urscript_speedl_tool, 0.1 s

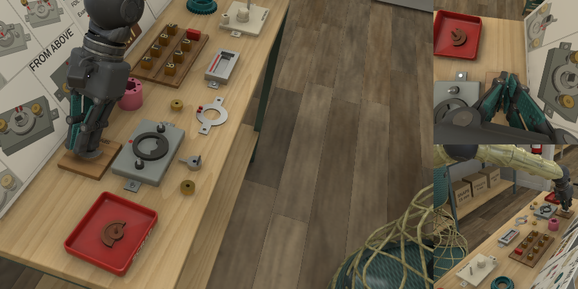R -181 514 478, -24 89 -39, -85 0 53, 4. Camera 567, 6 73 68, 100 -8 0

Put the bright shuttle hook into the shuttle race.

speedl(in_tool([0.021, -0.005, -0.058, -0.15, -0.12, 0.41]), a=5)
rq_move(255)
